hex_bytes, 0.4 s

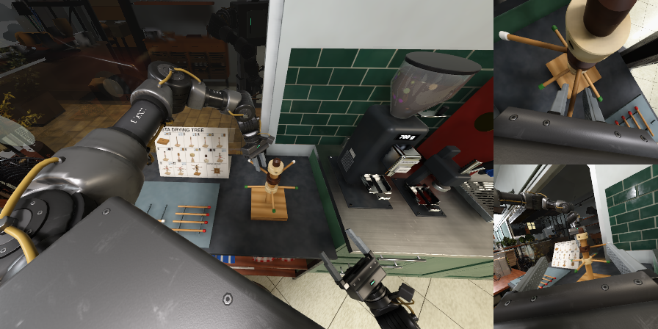R 267 518 145, -52 -24 82, 85 0 53, 110. L 64 557 480, 29 91 -30, -72 0 -69, 28. Base. Camera 1610, 0 75 66, 100 0 0

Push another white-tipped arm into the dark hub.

80080080080080080000075D8F165E871879500BF6800800800
